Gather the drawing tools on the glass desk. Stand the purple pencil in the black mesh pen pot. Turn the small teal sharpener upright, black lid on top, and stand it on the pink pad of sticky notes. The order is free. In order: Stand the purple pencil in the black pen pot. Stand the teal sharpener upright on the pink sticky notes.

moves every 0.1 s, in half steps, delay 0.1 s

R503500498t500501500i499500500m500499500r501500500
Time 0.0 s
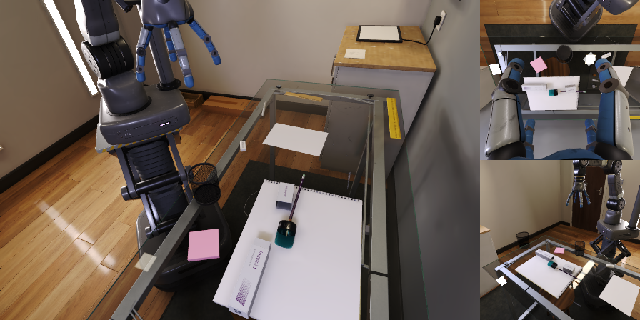C541 R466539367499600500593500538126t500427623i572500623m500572623r428500623e420488414

Rt500502500i496500501m500496501r504500501
Rt500506502i483500505m500483505r517500505
Rt500506501i483500504m500483504r517500504
Rt500507502i483500504m500483504r517500504
Ri483500502m500483502r517500502
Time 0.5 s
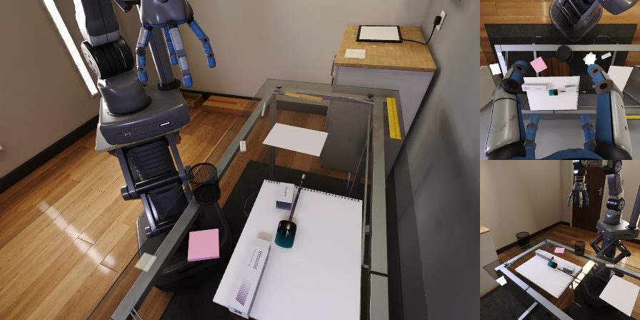C541 R466539367500600500593500538112t500433625i558500627m500558627r442500627e420488414

Rt500505500i483500501m500483501r517500501
Rt500505500i483500500m500485500r517500500
Rt500505500i483500499m500488499r517500499
Rt500507500i483500498m500491499r517500498
Rt500509499i484500497m500493498r516500497
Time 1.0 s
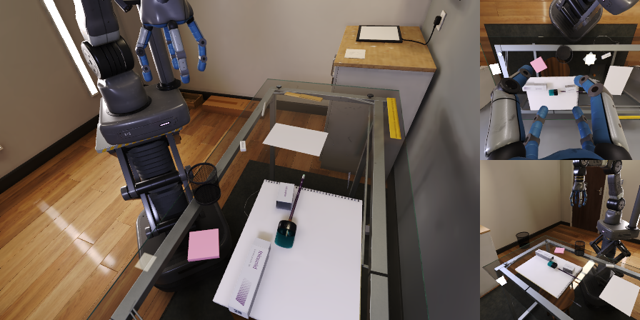C541 R466539367500600500593500538084t500441625i535500628m500538628r465500628e420488414

Rt500510499i484500496m500494498r513500497
Rt500509498i484500495m500495498r509500497
Ri485500494m500496497r506500497
Ri485500493m500496497
R506502498i486500493m500496498
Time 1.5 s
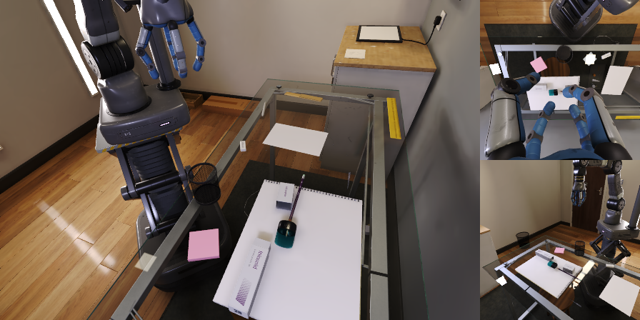C541 R466539367500600500593500538062t500454623i513500622m500529625r481500624e420488414

R508502497i486500492m500498499
Ri487500491
R505500497i488500490
R505500497i488500490
Ri489500489
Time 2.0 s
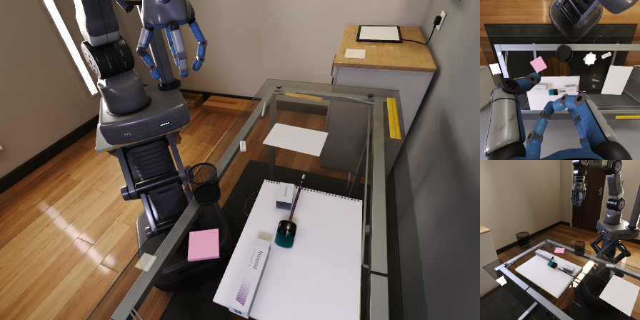C541 R466539367500600500593500538059t500454623i492500608m500527623r482500623e421488414

R506502498i490500488
R520510501502502499500
R538522506502506499500i496500492
R554540509502510496500i498500494
R567554513503514493500i499500494
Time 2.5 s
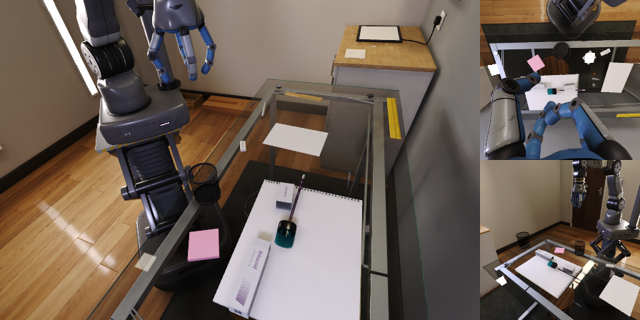C541 R473544369501600501594498534059t500454623i482500595m500527623r482500623e424490413

R572562515504518492500i499500494
R572566515504520492500i499500495
R568570512504520492500i500500495
R567572513504520492500i500500495
R564574513506522491500i500500495
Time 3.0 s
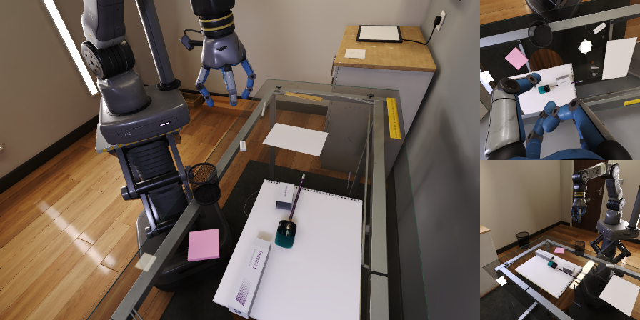C541 R490561373507600504598492518059t500454623i482500588m500527623r482500623e432494410

R563576511505522489500i500500495
R560578511505522489500i501500495
R558580512505522489500i501500495
R558580512503522491500i501500496
R555582511504522492500
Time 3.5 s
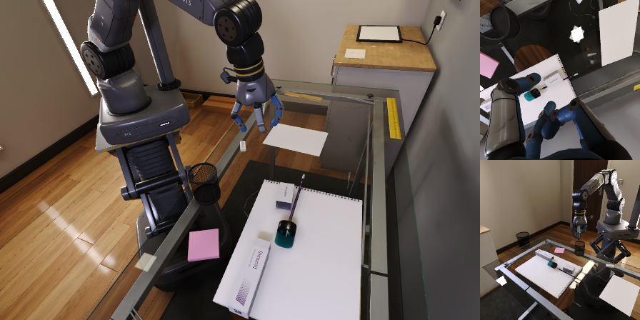C541 R507584377518598506598482494059t500454623i482500580m500527623r482500623e444505407

R553584511506522491500
R552584509505522489500
R552584509503520491500
R550586510504520492500
R549586508504520492500
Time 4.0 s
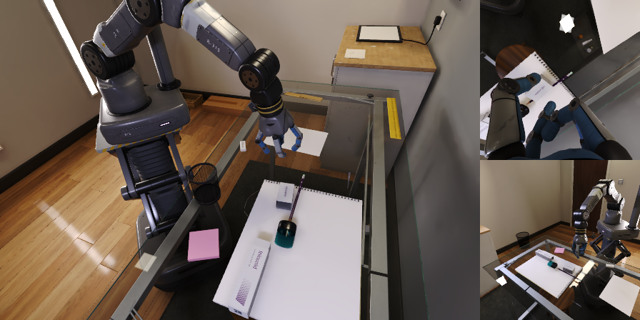C541 R519605380526596506594476475059t500454623i483500579m500527623r482500623e453516405

R545584506504516492500
R538578506503514493500
R532566505501512494500
R526550502502506496500
R519538499
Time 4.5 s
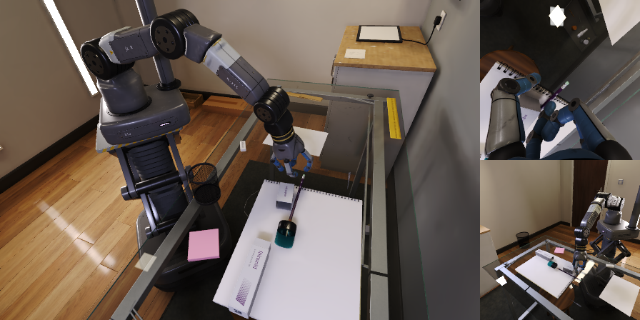C541 R529627383532595505588472462059t500454623i483500579m500527623r482500623e461536404

R512522499
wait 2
R505502497
hold
Rt500506500r506500500
Rt500517501r513500494
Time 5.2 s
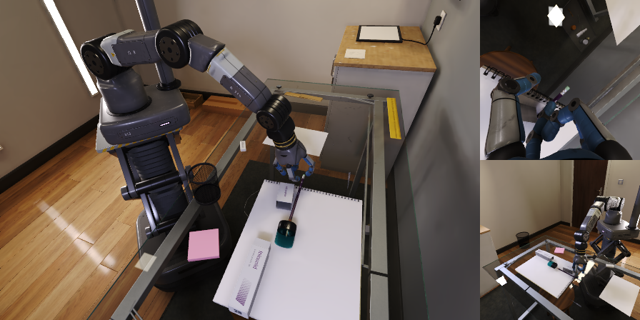C541 R530629383532594505588472462059t500454623i483500579m500527623r482500623e461539404

Rt500509504r514500493
Rt500509504r514500492
Rt500511502r512500492
Rt500516499r511500493
Rt500518498r510500494
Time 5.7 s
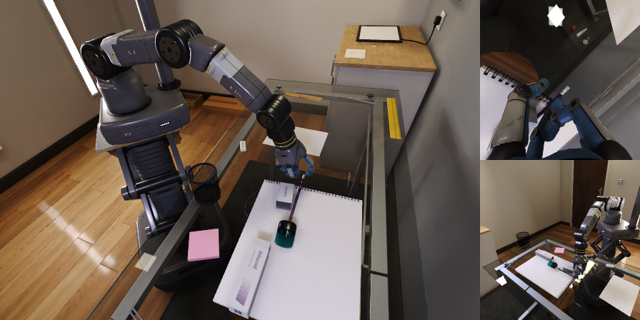C541 R530629383532594505588472462042t500471627i483500579m500527623r500500614e461539404

Rt500517496
Rt500512497
hold
hold
hold
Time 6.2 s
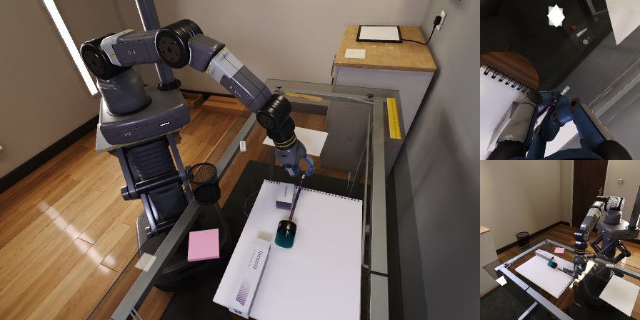C541 R530629383532594505588472462022t500491623i483500579m500527623r507500610e461539404

hold
hold
hold
R506504498
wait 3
R506504498
R508508497
R508510497
R508512497
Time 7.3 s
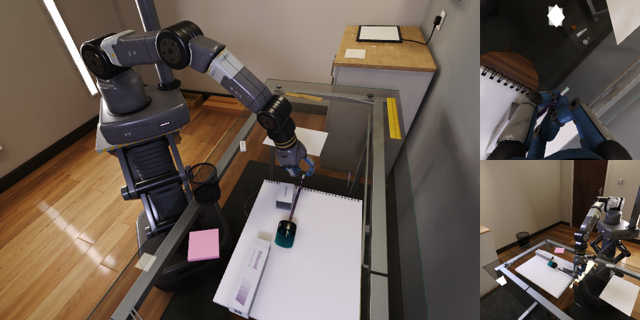C541 R531630383533594505588472462022t500491623i483500579m500527623r507500610e462541404

R511512498
R511512498501498502500
R509512499
R508512497
R508512497
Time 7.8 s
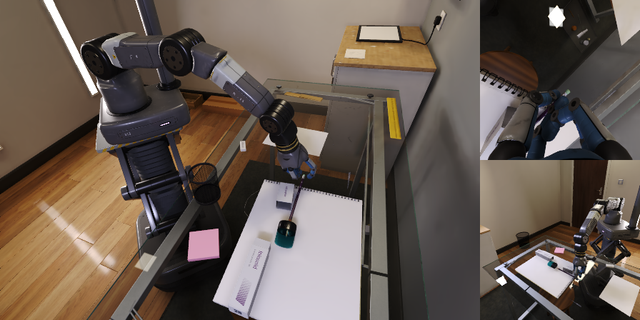C541 R531632383532595506589473462022t500491623i483500579m500527623r507500610e462544404

R506514498
R509514499
R509512499
R506512498
R508512497
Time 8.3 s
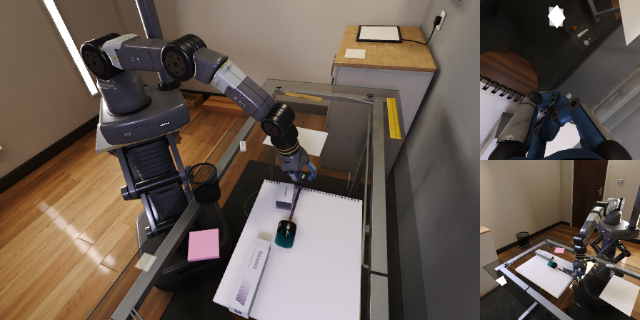C541 R532635383532595506589473462022t500491623i483500579m500527623r507500610e462548404

R508512497
R505502497
Rt500498501
R506502498
hold
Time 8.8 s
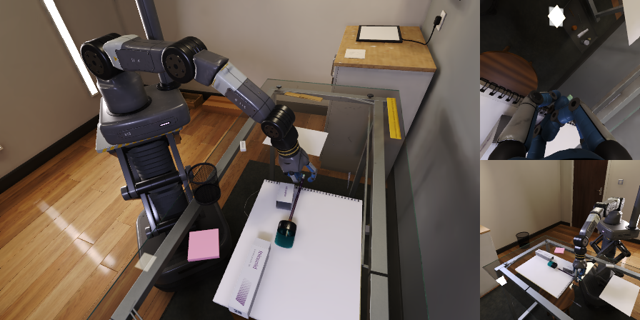C541 R532636383532595506588473462022t500491623i483500579m500527623r507500610e462549404

Rt500500501
hold
hold
R508502494t500500499
R512498492t500500499
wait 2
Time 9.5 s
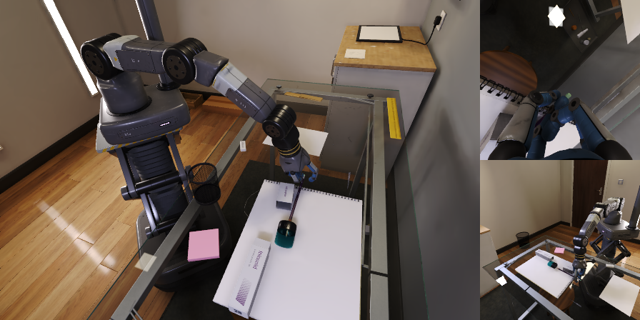C541 R533635382532595506588473462021t500492623i483500579m500527623r507500610e462549404

Rm500497500
Rm500496501
hold
Rm500496500
Rm500496500
hold
Rm500496500
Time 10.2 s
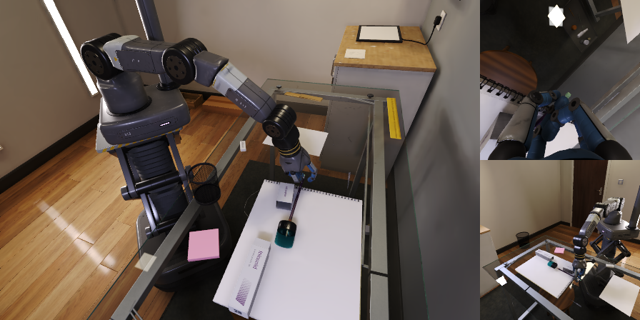C541 R533635382532595506588473462016t500492623i483500579m500522624r507500610e462549404

Rm500496500
Rm500496500
Rt500502499m500496500
Rm500496500
Rt500502498m500495499
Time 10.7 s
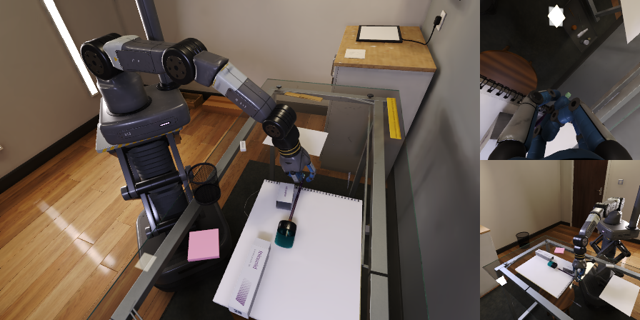C541 R533635382532595506588472462012t500492622i483500579m500517624r507500610e462549404

Rm500495499
Rt500501499m500494498
Rm500494498
Rt500502498m500494498
Rt500504497
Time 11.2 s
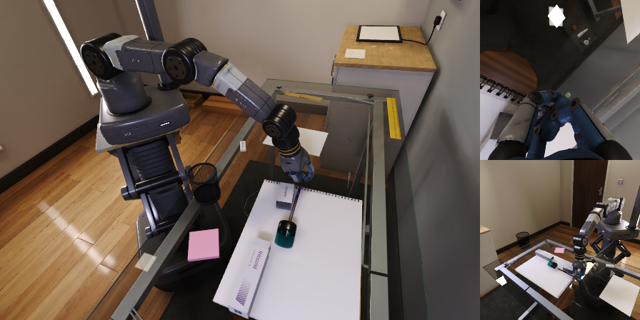C541 R533635382532595506588473462004t500494621i483500579m500512623r507500610e462549404

hold
R508500497t500502498
R511482498t500499499
R512458497502502499500t500496501
R508432497509504496500
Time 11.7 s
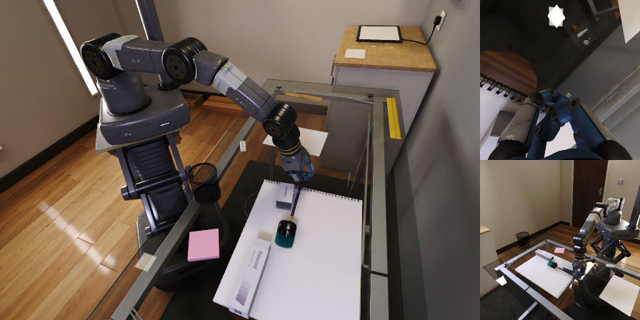C541 R534632382532595506588472462002t500494619i483500579m500510623r508500609e462546404

R499414496521504491500t500503498
R486408497528504488500r499500501
R474410498533506488500t500506497m500497499
R467416501533506488500t500506497
R462424501533506488500
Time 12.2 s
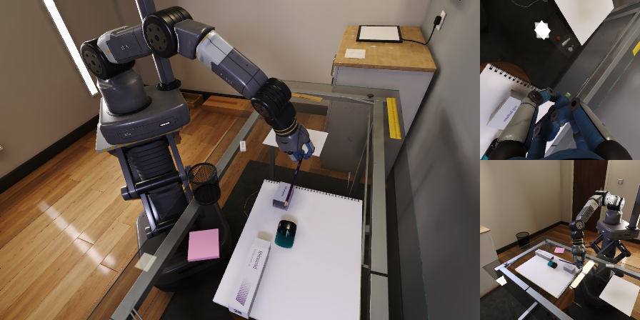C541 R529608383542587525583474451002t500494619i483500579m500509623r508500609e454526399

R457432500534506487500r498500502
R452436500534506487500
R448440501532506486500
R445444503532506486500
R440448504534506487500
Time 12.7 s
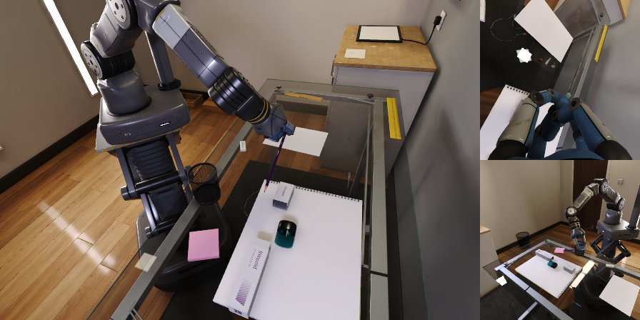C541 R517590384554572544577479440001t500495619i483500579m500510623r508500609e444514396

R437452503534506487500
R432456502533506488500
R426460504533506488500
R418466507533506488500
R413474507531504489500
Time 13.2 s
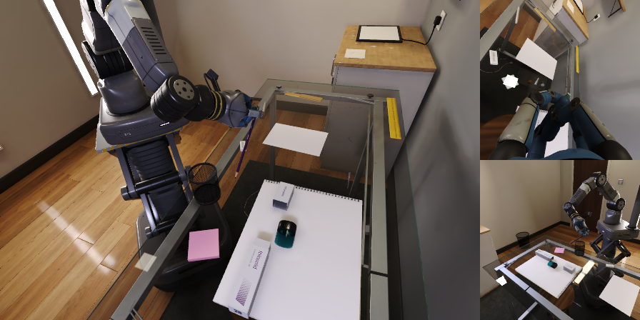C541 R496575386566545560570491429001t500496619i483500579m500510623r508500609e429504392

R421486507527504489500
R434498505521502491500
R449506503512500497500
R465508502504500499500
R482506502
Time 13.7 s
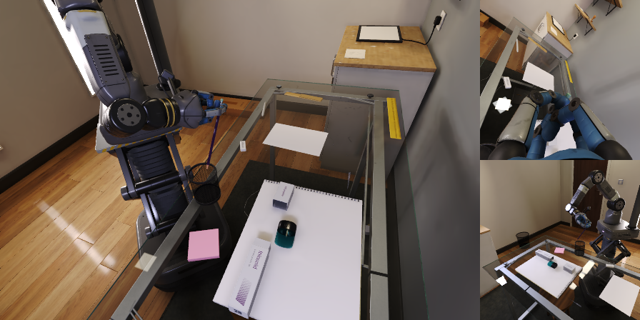C541 R478571388572528564567499426001t500496619i483500579m500510623r508500609e421503389

hold
R503502498
hold
hold
hold
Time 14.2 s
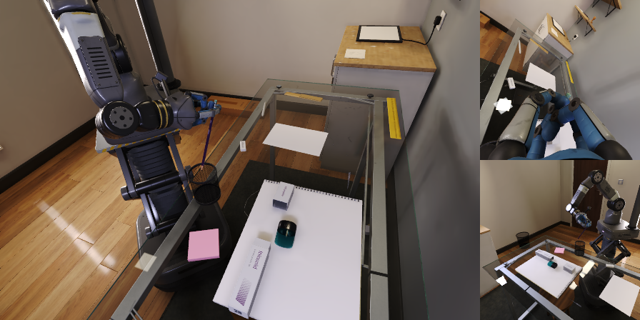C541 R475572388572528564567499426000t500496619i483500579m500510623r508500609e420502389

R502502499
hold
hold
hold
R502498503508500502500
R502500506517502501500
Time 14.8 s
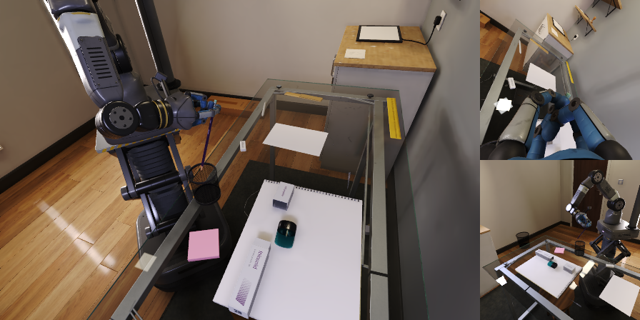C541 R475572388571527565567501426000t500496619i483500579m500510623r508500609e420503389

R499522496523504499500
R496546483525504498500
R495564482518502498500
R494574487507502500500
R493576493
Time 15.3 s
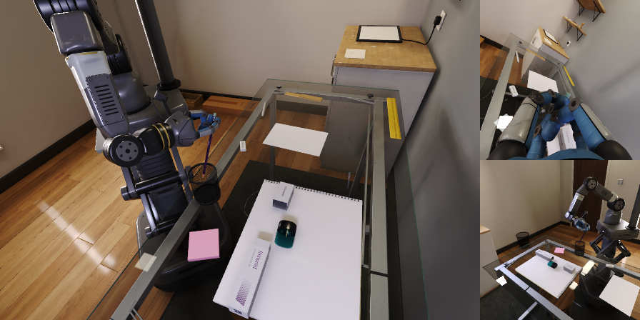C541 R473584386573514566565513425000t500496619i483500579m500510623r508500609e422516378

R493572493t500501498r500500501
R496560491t500501499r499500501
R497548492
R498536494t500502499r498500502
R499524496
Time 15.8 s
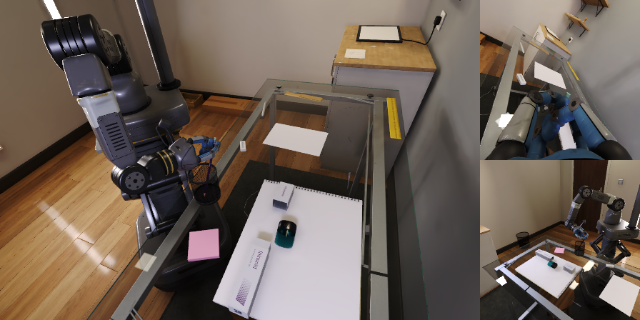C541 R471598385574514566565513425001t500495619i483500579m500509623r508500609e422527373

R501514497t500504497r498500503
Rt500503498r497500503
Rt500501499
Rt500499499r497500503
Rt500498500m500504500r502500496
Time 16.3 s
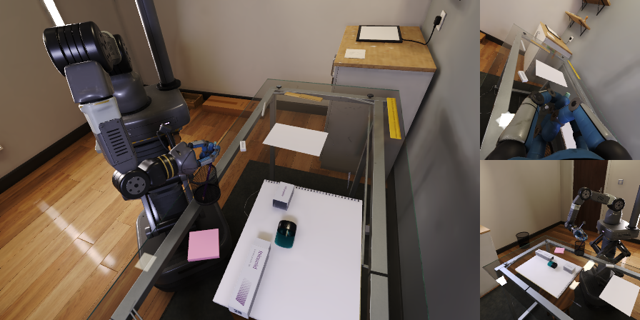C541 R471600384574515566565513425001t500495618i483500579m500510623r508500609e422530372

Rt500500499r506500494
Rt500503498m500506501
Rm500509503
Rt500503497m500509503r503500497
Rt500502498m500509503
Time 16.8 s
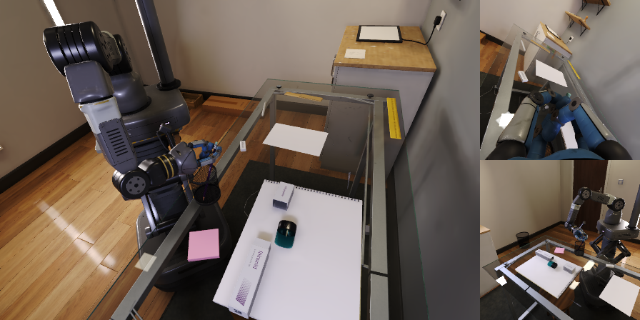C541 R471600385574515566565513425007t500497617i484500579m500517625r511500606e422530372

Rm500508502
Rm500507501
Rm500507501
Rt500501500m500507501
Rm500507501
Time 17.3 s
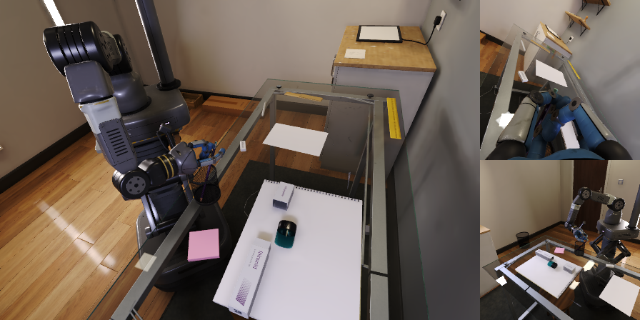C541 R471600385574515566565513425018t500497616i484500579m500528628r511500605e422530372

Rm500506500
Rt500501500m500506500
R502500496t500500501m500509499
R497494481m500509500
R492490467497498502500t500500502m500510500
